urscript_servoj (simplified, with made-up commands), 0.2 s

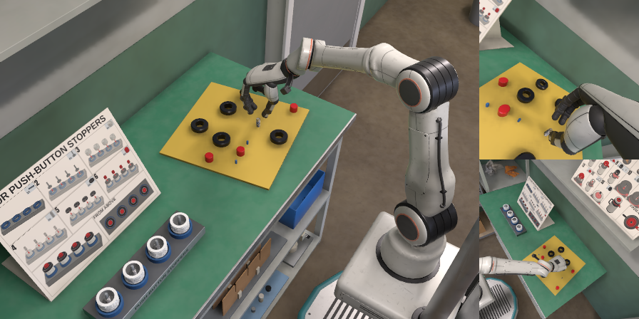R joints 24 13 105 27 36 -63, 656 -170 82, 4 1 -100, 100 7 4, 24, tips 21 44 177, 34 89 178, 9 89 178, -14 57 93, -31 56 84. Torso joints 373. Base. Camera 15 884 1201, 38 -56 -74, -83 -56 0
servoj([0.4201, 0.2267, 1.8392, 0.4668, 0.6291, -1.1047])
rq_move(210)
set_thumb([0.021, 0.044, 0.177])
set_index([0.034, 0.089, 0.178])
set_middle([0.009, 0.089, 0.178])
set_ring([-0.014, 0.057, 0.093])
set_little([-0.031, 0.056, 0.084])
set_torso([0.373])
set_base([0.000, 0.000, 0.0000])

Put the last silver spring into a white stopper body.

servoj([0.4192, 0.2296, 1.8535, 0.4861, 0.6009, -1.1152])
rq_move(209)
set_ring([-0.015, 0.057, 0.093])
set_little([-0.030, 0.056, 0.084])
set_base([0.000, 0.000, -0.0001])
